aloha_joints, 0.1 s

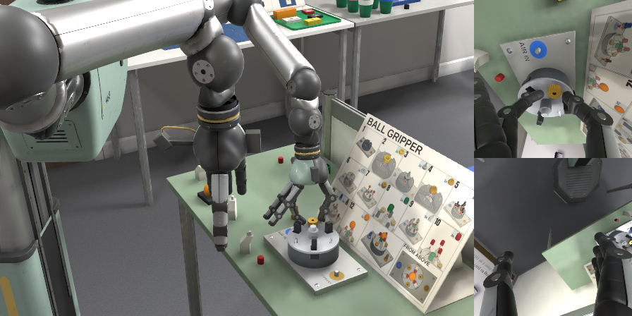R joints 152 62 -130 138 -82 29 69, 361 -303 395, 0 0 -100, 0 100 0, 126, tips 0 -75 145, 23 74 147, 0 74 147, -23 74 147. L joints 86 38 -116 97 -49 -3 -18, 522 151 88, 6 -23 -97, 96 27 0, 29, tips 0 24 145, 23 -103 129, 0 -22 147, -23 -102 130. Torso joints 808. Base. Camera 440 -1092 897, -6 88 -46, 100 5 -4
[1.492, 0.662, -2.024, 1.692, -0.847, -0.048, -0.307, 0.23, 0.000, 0.024, 0.145, 0.023, -0.103, 0.129, 0.000, -0.022, 0.147, -0.023, -0.102, 0.130, 2.646, 1.074, -2.274, 2.410, -1.427, 0.512, 1.200, 1.00, 0.000, -0.075, 0.145, 0.023, 0.074, 0.147, 0.000, 0.074, 0.147, -0.023, 0.074, 0.147, 0.808, 0.000, 0.000, 0.000]

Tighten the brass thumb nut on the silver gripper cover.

[1.470, 0.684, -2.021, 1.693, -0.803, -0.052, -0.333, 0.23, 0.000, 0.024, 0.145, 0.023, -0.103, 0.129, 0.000, -0.023, 0.147, -0.023, -0.102, 0.129, 2.644, 1.075, -2.277, 2.406, -1.428, 0.508, 1.195, 1.00, 0.000, -0.075, 0.145, 0.023, 0.074, 0.147, 0.000, 0.074, 0.147, -0.023, 0.074, 0.147, 0.808, 0.000, 0.000, 0.000]
